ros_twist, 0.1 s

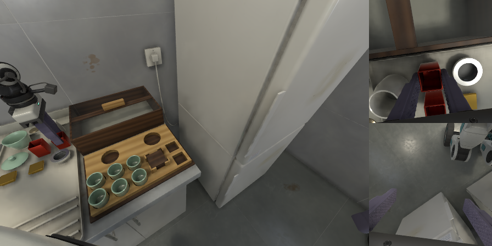R 270 -320 1000, 0 0 -100, 0 100 0, 128. L 385 582 851, 0 0 -100, -70 -71 0, 39. Base. Camera 150 19 1274, 70 17 -69, 23 -97 0

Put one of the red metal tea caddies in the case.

right_twist: {linear: {x: 0.000, y: 0.000, z: 0.000}, angular: {x: 0.00, y: 0.00, z: 0.00}}
right_gripper: {position: 0.128}
left_twist: {linear: {x: 0.000, y: -0.001, z: 0.032}, angular: {x: 0.00, y: 0.00, z: 0.00}}
left_gripper: {position: 0.000}
cmd_vel: {linear: {x: 0.000, y: 0.000}, angular: {z: 0.00}}
